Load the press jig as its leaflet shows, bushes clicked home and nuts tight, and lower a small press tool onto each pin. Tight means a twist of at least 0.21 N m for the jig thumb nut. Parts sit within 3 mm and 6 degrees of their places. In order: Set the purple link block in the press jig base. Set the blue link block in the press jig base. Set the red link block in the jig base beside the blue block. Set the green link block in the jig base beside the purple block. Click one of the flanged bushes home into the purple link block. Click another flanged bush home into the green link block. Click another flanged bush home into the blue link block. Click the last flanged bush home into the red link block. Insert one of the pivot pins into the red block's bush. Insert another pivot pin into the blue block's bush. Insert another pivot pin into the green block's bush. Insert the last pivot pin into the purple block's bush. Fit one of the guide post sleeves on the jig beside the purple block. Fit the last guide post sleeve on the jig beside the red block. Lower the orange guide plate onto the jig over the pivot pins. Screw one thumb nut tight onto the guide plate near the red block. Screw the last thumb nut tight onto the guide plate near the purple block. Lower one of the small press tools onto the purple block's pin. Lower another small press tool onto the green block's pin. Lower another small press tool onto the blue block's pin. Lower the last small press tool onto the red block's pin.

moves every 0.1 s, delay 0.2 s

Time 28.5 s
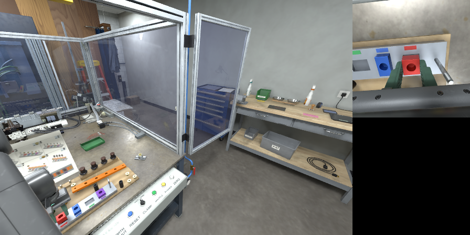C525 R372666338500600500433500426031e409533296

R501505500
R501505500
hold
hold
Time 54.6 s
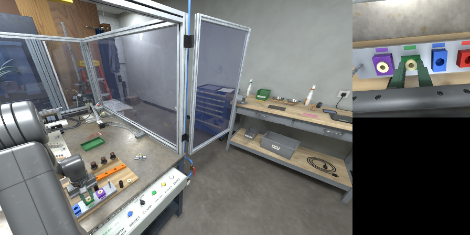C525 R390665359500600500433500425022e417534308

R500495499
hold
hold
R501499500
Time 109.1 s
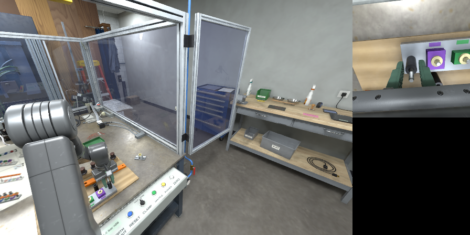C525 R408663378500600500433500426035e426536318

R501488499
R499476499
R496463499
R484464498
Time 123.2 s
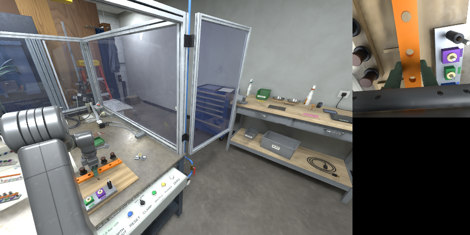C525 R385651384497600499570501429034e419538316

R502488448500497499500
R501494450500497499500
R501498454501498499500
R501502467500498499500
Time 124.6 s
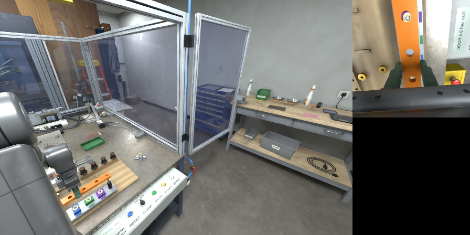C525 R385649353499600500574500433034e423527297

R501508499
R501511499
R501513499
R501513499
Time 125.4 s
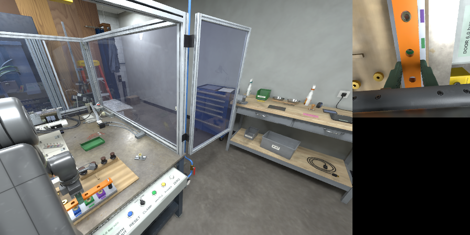C525 R385658353499600499575500433034e419530301

hold
R501503499500500500515
R501503499500500500509
hold
hold
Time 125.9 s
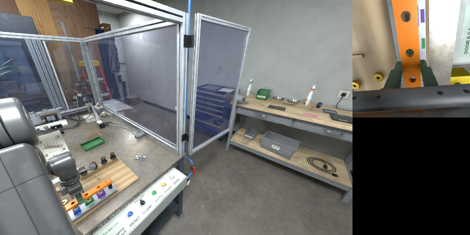C525 R385658353499600500574500433042e419530302

R500495500
R500488499
R491485501501504500500
R473486504501510500500
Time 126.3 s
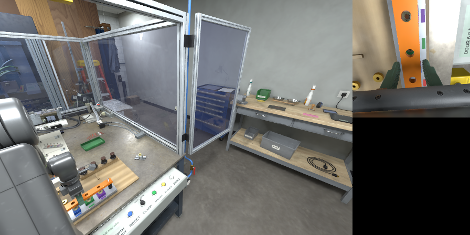C525 R385657353500600500574500433043e419530301

R458494507500514500500
R450504509500517500500
R452516509500517500504
R459526507500514500500
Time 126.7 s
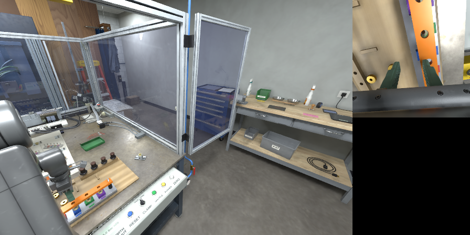C525 R370655356500600500560500420043e412534302

R472528505500510500500
R487523502500505501500
R497513501
R501505500500500501497
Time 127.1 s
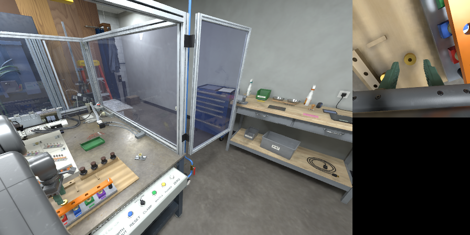C525 R357665358500600500547500412047e401543307

hold
hold
hold
hold
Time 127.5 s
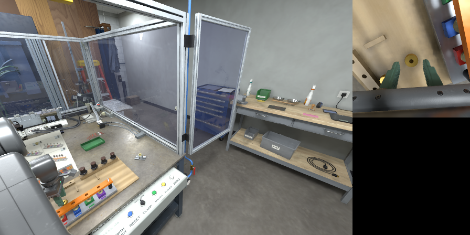C525 R357667358500600500548500412044e400544307

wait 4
R501500500
hold
hold
hold
R501505499
R501510499
R501513499
R501512499
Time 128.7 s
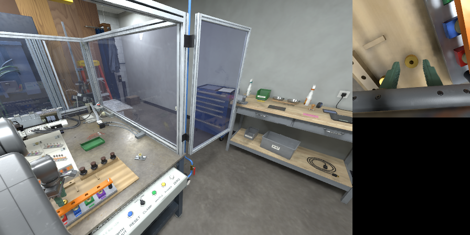C525 R357669358500600500547500412044e399545308

R501507500
hold
hold
R500499499500501500473
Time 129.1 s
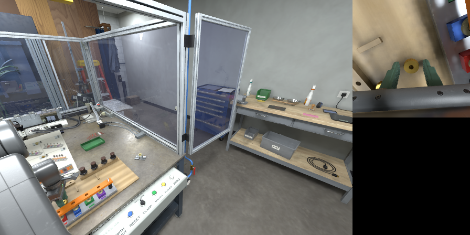C525 R357673358500600500548500412044e398547309

hold
hold
hold
hold
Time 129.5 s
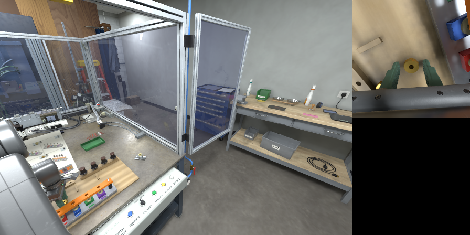C525 R357673358500600500547500412040e398547309

hold
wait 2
R501493500
R501485499
R502471496
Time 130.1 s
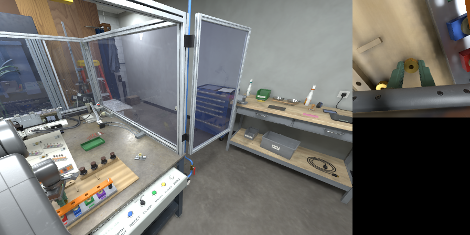C525 R357672358500600500547500412027e398546309

R502461491
R504456481
R506458472
R509465462
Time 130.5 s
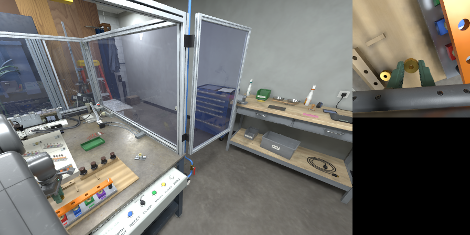C525 R358657354499600500547500412027e405538302

R510473456
R510483455
R509493458
R507501469
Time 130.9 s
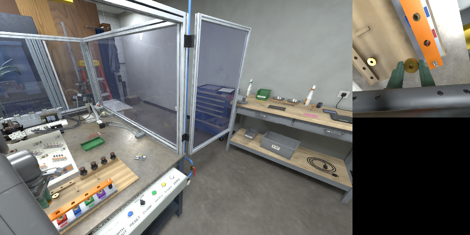C525 R361645337499600501547501412027e415528289

R504504481
R502503492
hold
R501499500
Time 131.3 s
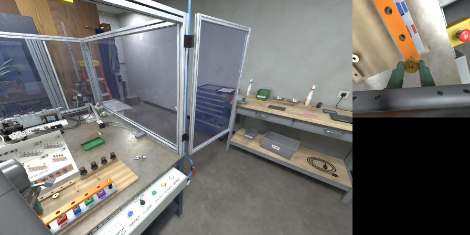C525 R363647328500600500547500412027e417526285

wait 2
R501504500
R501508500
R500508500
R500506500
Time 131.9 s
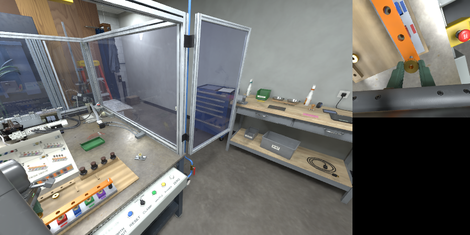C525 R363648328500600500547500412027e416527285

R501507499
R502508499
R501508500
R501506500
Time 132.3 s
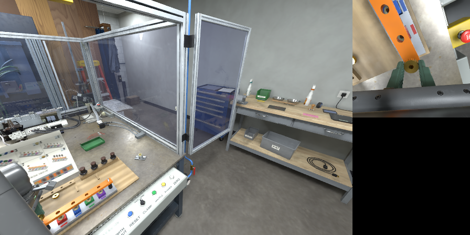C525 R363651328500600500547500412027e414528286

hold
hold
R501502500500521500500
R501502500500543500500
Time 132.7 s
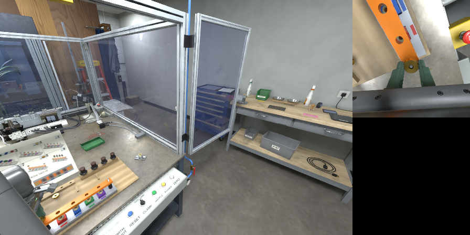C525 R363653328500600500547500412027e413528287

R501502500500552500500
R501502500500552500500
R501502500500553500500
R501502500500553500500
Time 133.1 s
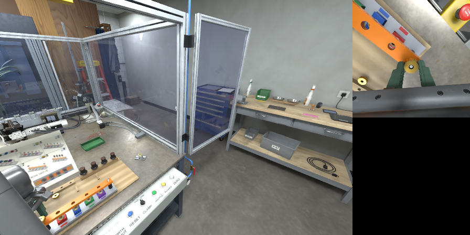C525 R363653328500600500490500401027e413528287

R501502500500553500500
R501502500500553500500
R501502500500553500500
R501502500500553500500
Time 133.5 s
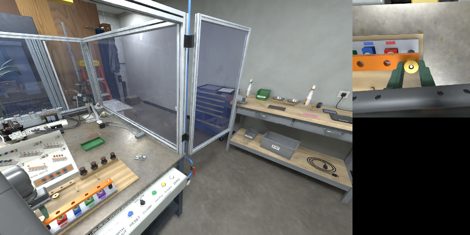C525 R363653328500600500423500436027e413528287

R501502500500553500500
R501502499500553500500
R501502499500553500500
R501502499500553500500
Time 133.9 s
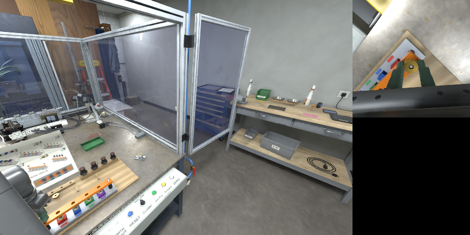C525 R363653328500600500400500508027e413528287

R501502500500553500500
R501502500500553500500
R500502500500553500500
R500502500500553500500
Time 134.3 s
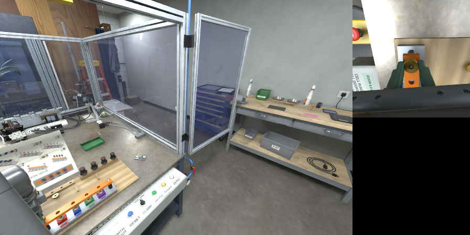C525 R363653328500600500434500575027e413528287

R500502500500553500500
R500502500500550500514
R500502500500533500508
R500502500500514500500
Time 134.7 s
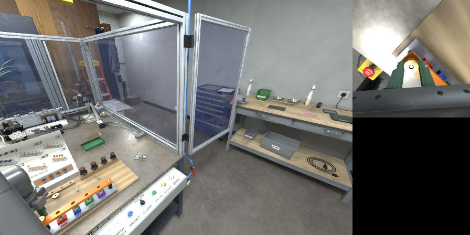C525 R363653328500600500505500600027e413528287

hold
hold
hold
hold
